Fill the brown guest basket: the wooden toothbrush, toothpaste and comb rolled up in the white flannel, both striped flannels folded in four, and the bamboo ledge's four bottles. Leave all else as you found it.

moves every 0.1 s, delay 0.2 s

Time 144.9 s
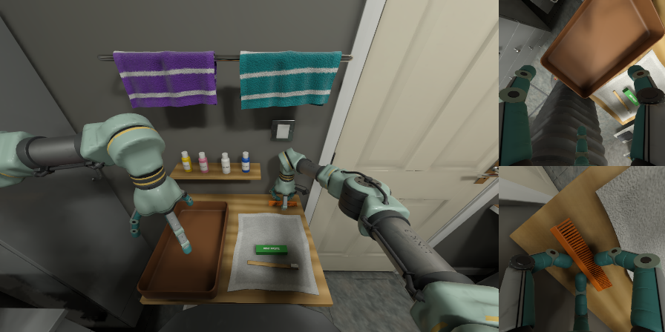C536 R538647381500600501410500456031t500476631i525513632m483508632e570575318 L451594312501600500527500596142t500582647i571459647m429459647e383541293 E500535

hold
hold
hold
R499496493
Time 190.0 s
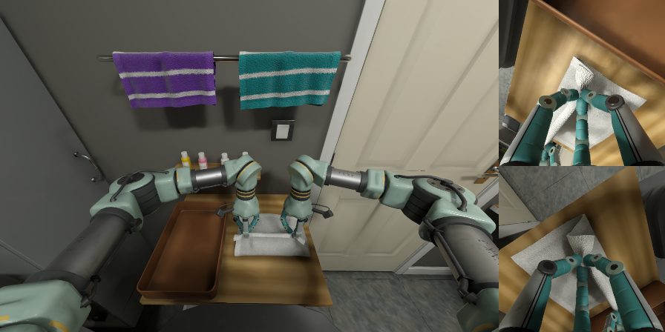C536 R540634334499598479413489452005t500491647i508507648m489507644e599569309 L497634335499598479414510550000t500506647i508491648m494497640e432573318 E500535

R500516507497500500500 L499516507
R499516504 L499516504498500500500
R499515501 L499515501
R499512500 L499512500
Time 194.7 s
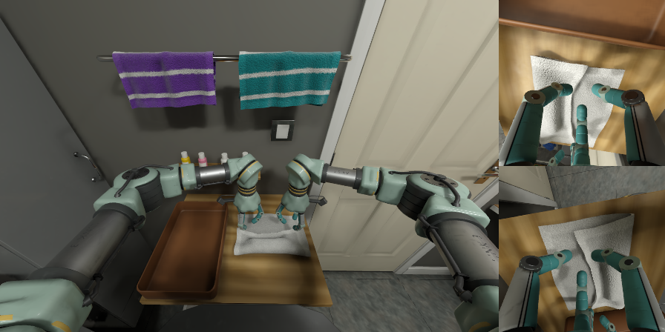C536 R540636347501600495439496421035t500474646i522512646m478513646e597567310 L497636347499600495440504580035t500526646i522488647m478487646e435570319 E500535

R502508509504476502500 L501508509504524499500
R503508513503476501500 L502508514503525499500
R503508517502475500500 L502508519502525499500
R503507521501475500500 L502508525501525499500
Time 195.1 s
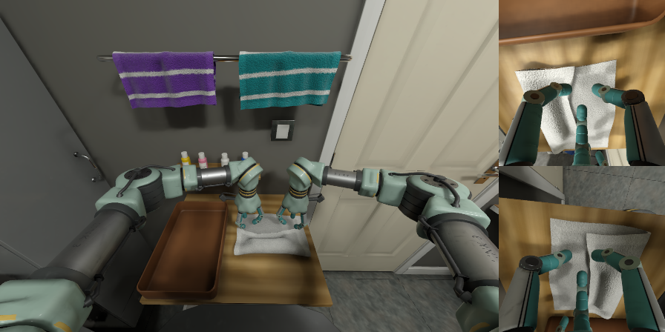C536 R541639350500600499458499409035t500474646i522513646m478513646e597567310 L498639350499600499460501591036t500526647i522487647m478487646e436570319 E500535

R503508523501476500500 L502508527500524500500
R502509520501479500500 L502509523500521500500
R501510515501482500500 L501509517500518500500
R500511508500488500500 L500511510
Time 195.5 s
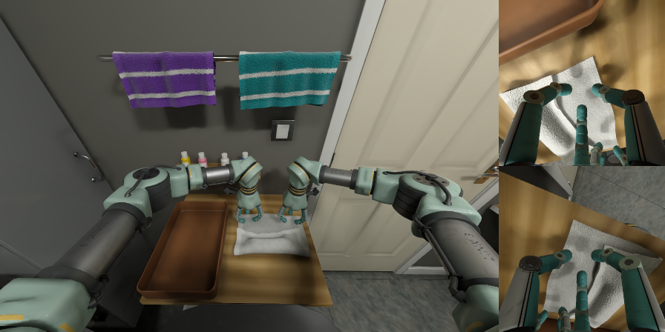C536 R542642356500600500483500401035t500474646i522512646m478513646e595568311 L499642357500600500485500599036t500526647i522487647m478487646e440570319 E500535

R500511504 L499511504
R500509501 L499510501
R499507500 L499508500501501500500
R499504499
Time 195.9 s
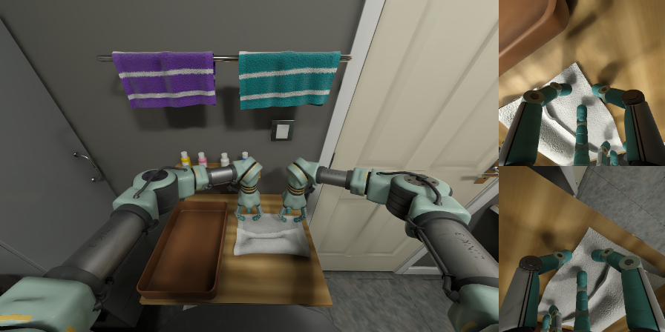C536 R542645360500600500499500400035t500474646i522512646m478513646e592569312 L499645361500600500500500600036t500526647i522487647m478487646e444572319 E500535

hold
hold
Rt500504500i497499500m503498500 Lt500496500i497502500m503502500
Ri497498500 Lt500495500i496503500
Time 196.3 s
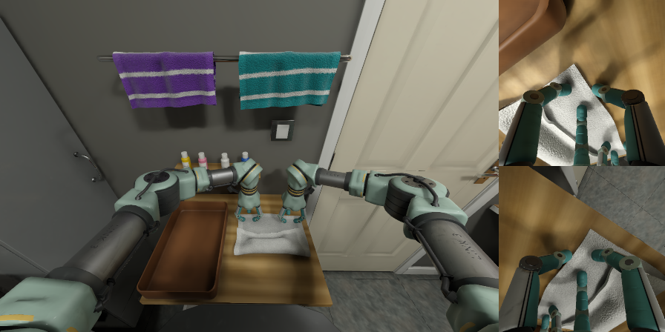C536 R542647360500600500499500400035t500474646i522512646m478513646e591570312 L499647362500600501501499600036t500526647i522486646m478487646e445573319 E500535

Rt500505500i497498500m503498500 Lt500495500m503502500
Rt500504500i497498500m504498500 Lt500495500i496503500m504502500
Rt500504500i497498500m504498500 Lt500495500i496502500m504502500
Rt500504500i497499500m504498500 Lt500495500i496502500m504502500
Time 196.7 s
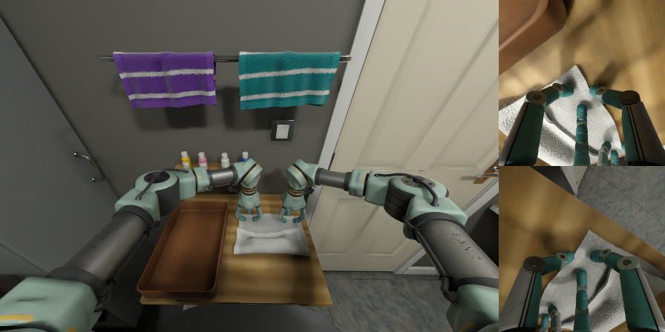C536 R542647360500600500499500400029t500479646i520511646m479512646e591570313 L499647362500600500501500600029t500521647i519489646m479488646e445573320 E500535

Rt500505500i497498501m505497500 Lt500495500i496502500m505503500
Rt500505500i497498500 Lt500495500i496502500
Rt500505500i496498500m506497499 Lt500495500i496503500m501500499
Rt500505500i495498500m507497499 Lt500495500i496503500
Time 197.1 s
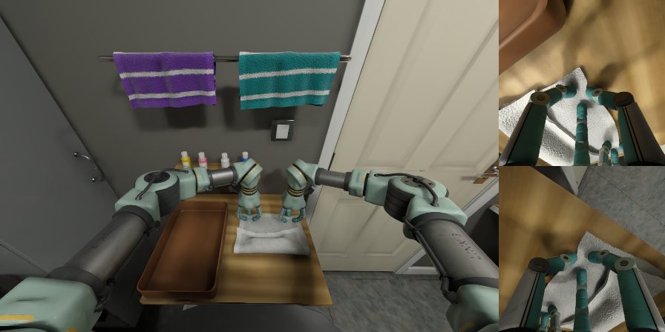C536 R542647360499600500499500400022t500484646i517509647m481511647e591570313 L500647362500600500501500600020t500515647i515491646m481489647e445573320 E500535

Rt500505500i496498500m502499499 Lt500495500i496503500
Rt500505500i496498500 Lt500495500i496503500m501500500
Rt500505500i496497500 Lt500495500i496503500m501500500
R501501499t500505500i496497500 L499501498t500494500i496503500
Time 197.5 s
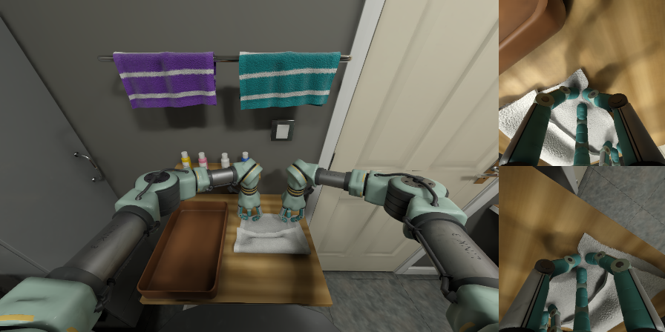C536 R542647360499600500499500400013t500490647i512507647m482510647e591570313 L500647362500600501501500600014t500509647i511494647m480489647e445573320 E500535

Rt500506500i495497500 Lt500494500i495503500m501500500
Rt500507499i497498499 Lt500494499i498502499
Rt500506497i494495497m507497498 Lt500491495i490507494m510505496
Rt500513493i485490491m515492493 Lt500485491i482511488m518510492
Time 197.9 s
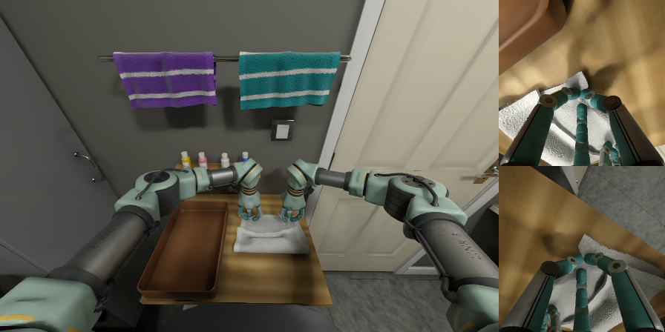C536 R542647360500600500499500400011t500493648i510507648m482510647e591570313 L499647362500600501501499600011t500506649i509494648m480489647e445573320 E500535

Rt500518489i478486485m522488488 Lt500481488i477515484m522513488
Rt500519488i477485484m519489488 Lt500484490i480514485
hold
Rm513493492 Lm516509491
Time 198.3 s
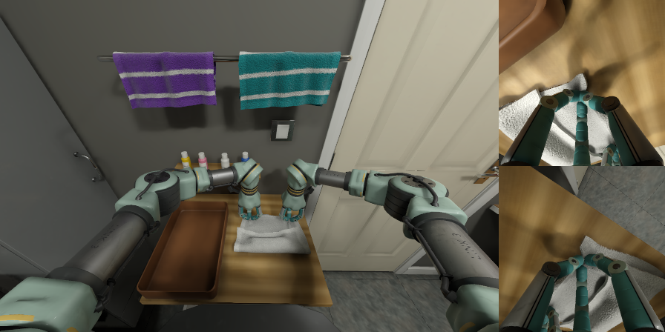C536 R542647360500600500499500400003t500494648i509508647m490506644e591570313 L500647362500600501501499600001t500502646i505494646m486492644e445573320 E500535

Rm513493492
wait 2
R501498496501500500500 L498498496
R501494494502500500500 L497495492501500500500
R501489490503500500500 L497490488503500500500
R501483488504500499500 L497485484504499500500
R501479486505501499500 L498480483505499500500
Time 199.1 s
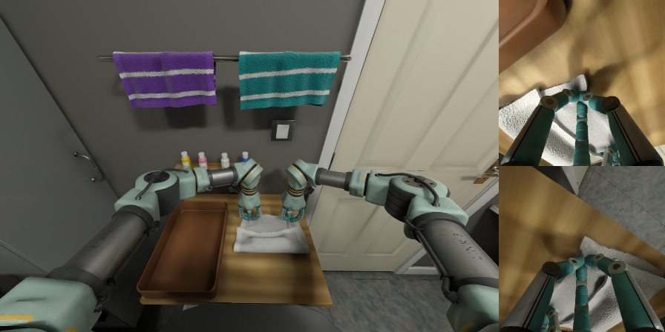C536 R542647360499600501499501400001t500496647i508509647m492504643e592570312 L500647362500600501502499600001t500502646i505494647m487493645e444573319 E500535

R500476485505501499500t500516490 L497477483505499500500
R499476484505500500500i484486487 L498476483504500500500
R499477484504500500500t500514491i484486487 L498476484504500500500e488491500
R499478484504500500500 L499476483504500499500
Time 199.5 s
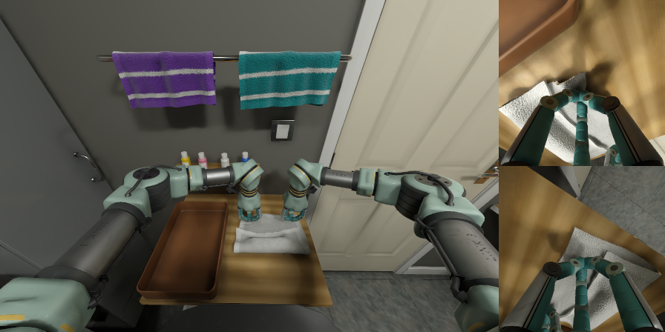C536 R542642356500600505499505400000t500498645i503507645m491504643e596567310 L499642357500600505501495600001t500502646i505494647m487493644e439570319 E500535

R500479484504500500500 L499478483504500500500
R499480484504500500500 L499479483504500500500
R499481485504500500500 L499481484504500500500
R499484487503500500500t500509495i491489492m507497496 L499484486
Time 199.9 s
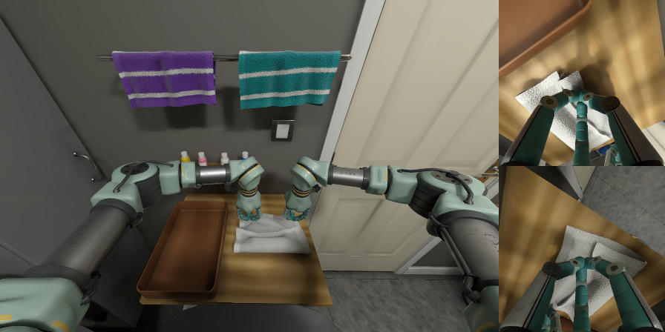C536 R542636353500600509499509400000t500498646i503507646m491504643e600563308 L499636353500600509501491600001t500502646i505494647m487493644e435566319 E500535

R499488489502500500500t500501499i499495498m498502501 L499488489502500500500
Rt500501499i500496499m497503501
R499495496t500501499 L499495496
hold
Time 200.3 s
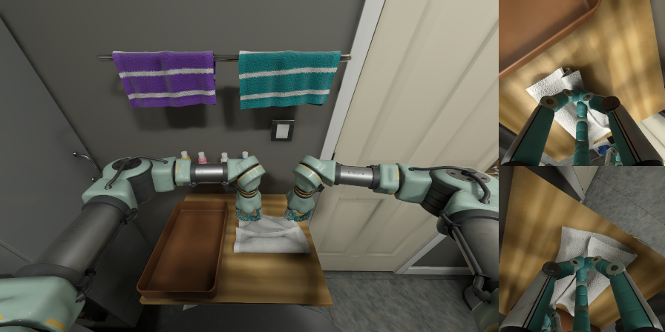C536 R542630348500599514499514401000t500497646i504507646m491504644e603560307 L499630349500599513501487599001t500502646i505494647m487493644e432563319 E500535

hold
Rt500498500i500498501m498501502
Ri499497501m500500502
R499499499500501500500t500489500i507502500m500500502 Lm515508491
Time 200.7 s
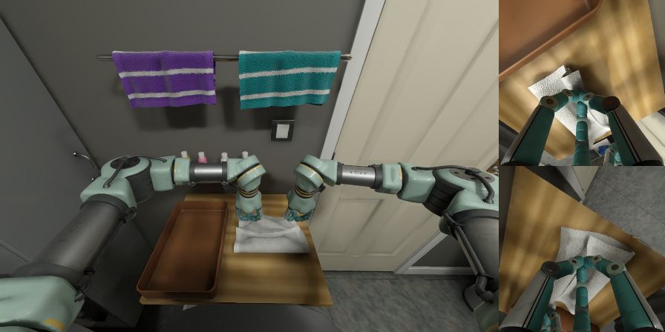C536 R542630348500599514499514401002t500496646i506507646m488507644e604560307 L499629348500599514501486599001t500502646i505494647m487493644e432562319 E500535

R499499499500504500500t500483500i514506500m493504501 L500499499500496499500t500496495i491509492m508504495
R499500499499508500500t500477500i521511500m486508500 L500500499500492499500t500516500i510498498m494496500
R499500500499514501500t500479500i520511500m483510500 L500500499499485499500t500527501i523490500m484490502
R499501500498520501500 L499501499498480499500t500530501i526487501m482488503
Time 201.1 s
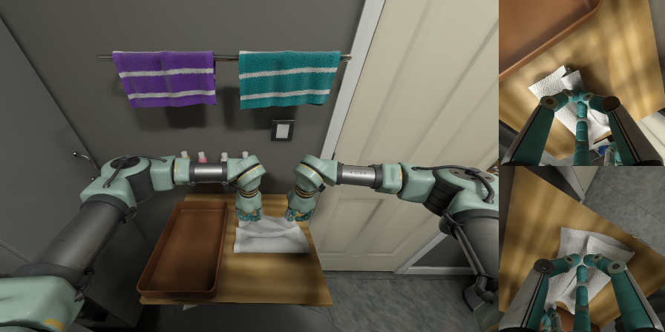C536 R542630348500599514498514401013t500485646i511508647m487508647e604560307 L499629348500599514501486599001t500503646i505494646m487493644e432562319 E500535

R500501501497523502500 L499501500497477498500t500520500i518489502m487492502
R500501501497525502500i503501500 L499501500497475498500i508495501
R499501500497525502500i501499500 L499501500497475498500t500502500
R499501500497526502500t500501500i500499500 L500501499497474498500
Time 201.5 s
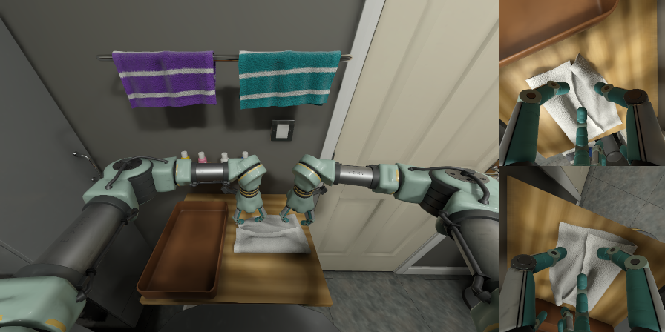C536 R542630348501599512481512403053t500465646i530518647m471517647e603561307 L499630348499599512483488598050t500533647i528484646m471484646e433564319 E500535

R499501500497526502500 L499502499497474498500
R499501500497526502500 L499502499497474498500
R499501501497525502500 L499501500497474498500
R499501501497525502500 L499501500497475498500
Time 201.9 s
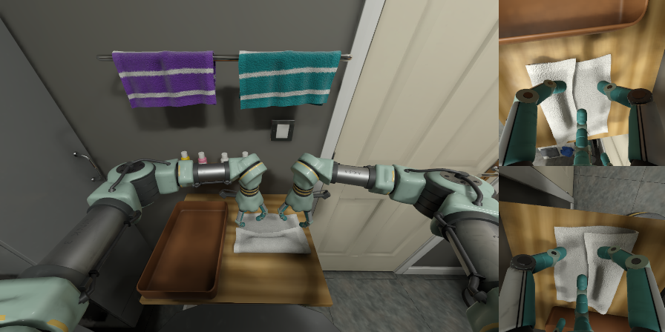C536 R542631348502600508455508411054t500465646i531518647m470518647e602563308 L499631348498600508457492590054t500535647i530482647m470482647e434566319 E500535

R499501501497525502500 L499501500497475498500
R499501501497525502500 L499501499497475498500
R499501500497524501500 L499501499497476498500
R500501500497522501500 L499501499498478499500
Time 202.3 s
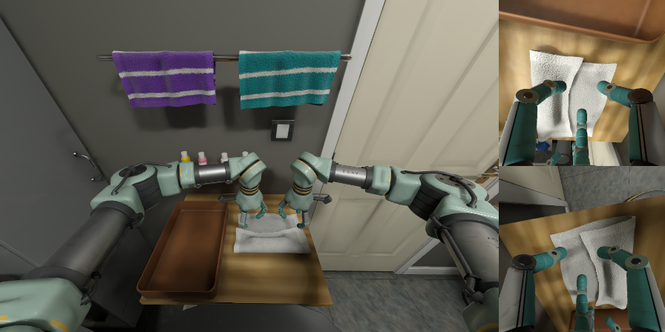C536 R542632349501600505433504426054t500465646i531518647m470518647e601566308 L499632348498600504435496575054t500535647i530482647m470482647e435568319 E500535

R500500500498519501500 L499501499498482499500
R500500500498514501500 L499500499499486499500
R499500499499509501500 L499500499499491499500
R499499499
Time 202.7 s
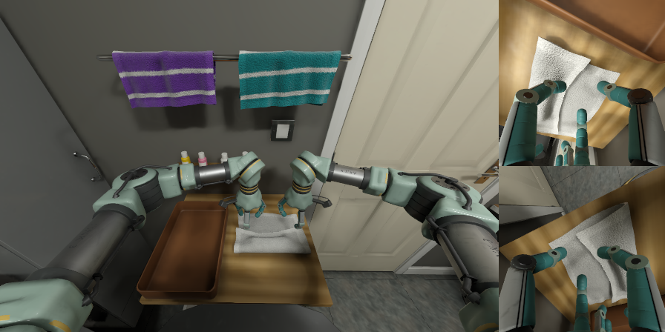C536 R542632349500600501417501444054t500465646i531518647m470518647e600568308 L499632348499600501418499558054t500535647i530482647m470482647e435571319 E500535

L499499499
hold
hold
R498503503t500502500i496498499m504498499 L500503504t500497500i496502499m503502500
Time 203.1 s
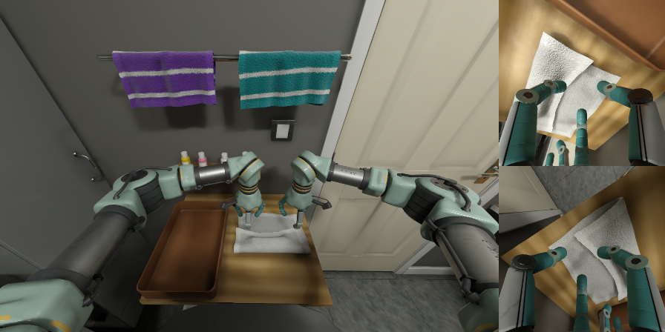C536 R542632349500600500413500451054t500465646i531518647m470518647e600568308 L499633348500600500414500551054t500535647i530482647m470482647e435572319 E500535

R496508508t500508498i489494497m511493497 L500508510t500491498i488507496m511506497
R494516514t500503500i495497499m505497499 L500514518t500496499i495503499m504503499
R493520518t500499501i502501501m498501501 L499519523t500501501i502499501m499499501
R493522520 L499520525t500504501
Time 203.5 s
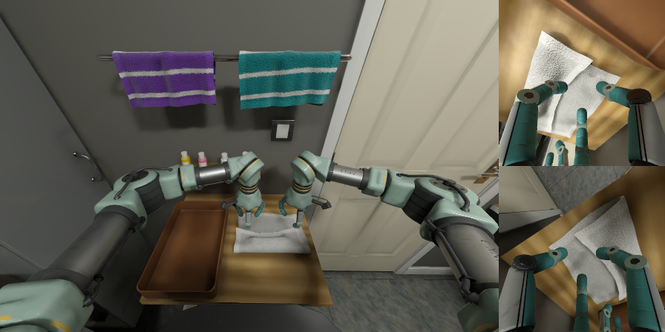C536 R542633350499600500413500451046t500468646i527516646m473515646e599569309 L499633349500600500414500551047t500532646i526485646m473484646e435572319 E500535

R495521519 L499520524
R496519516t500499500 L500519520
R498516513 L500517516m499500500
R499513509 L499515511
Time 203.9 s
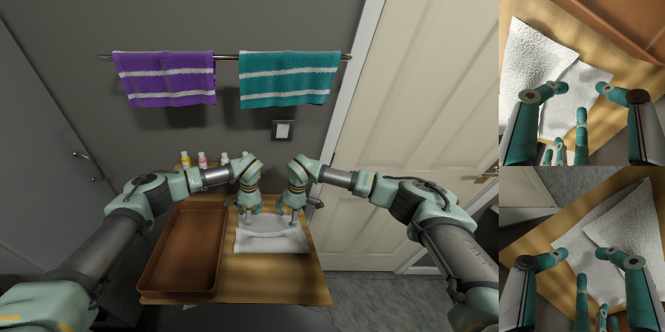C536 R540640356499600500413500451049t500467647i528516647m472516647e594573311 L499639357500600500414500551048t500533647i528484647m472484647e440575319 E500535

R500511506 L499512507
R499509503 L499510503
R499507501 L499508501
R499505500 L500506499
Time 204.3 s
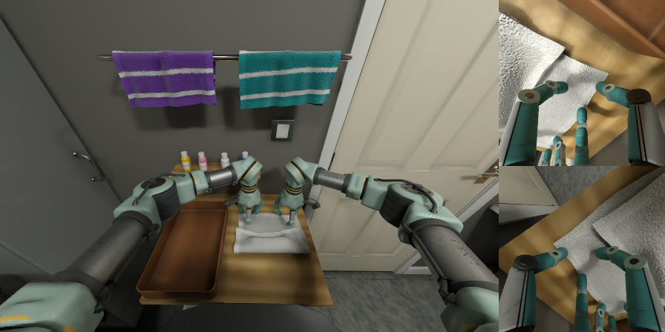C536 R540645360499600500413500451050t500467647i528516647m472516647e591575311 L499645361500600500414500551049t500533647i528484647m472484647e444577318 E500535

R500503499 L499504499
hold
L499502499
Lm499499500
